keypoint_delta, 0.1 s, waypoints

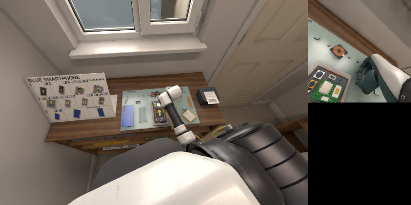R 100 689 474, 0 100 -1, -1 1 100, 0, tips 18 39 106, 19 53 108, 6 44 66, -10 41 59, -21 41 53. Base. Camera 708, 0 85 53, 100 -1 0

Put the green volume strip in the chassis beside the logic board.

R500498501500501494500501503t500502499i501496498m500500500r500500500l500500500 B500500500
